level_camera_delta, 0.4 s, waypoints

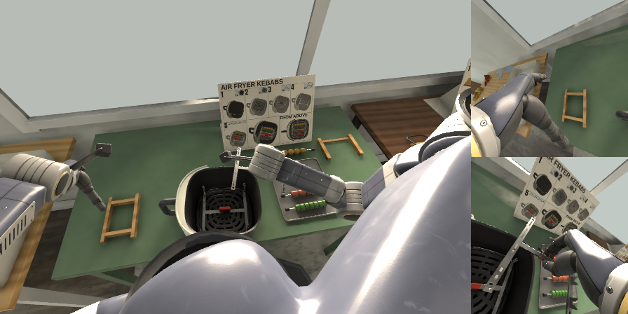R 80 588 392, 3 100 2, 17 -2 98, 6, tips 15 37 124, 24 57 126, 6 58 125, -10 43 56, -22 42 51. L -386 499 271, 0 100 0, 69 0 -73, 96, tips 17 30 115, 23 -122 116, 4 -123 122, -14 -122 116, -34 -117 93. Base. Camera 1573, 0 80 60, 100 0 0

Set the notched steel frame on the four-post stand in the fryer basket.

R379518423499473502494t502512496i498492497m500495498r500499501l500500500 L500500500t500501499i500498498m500501500r500500500l500500500 B500500500
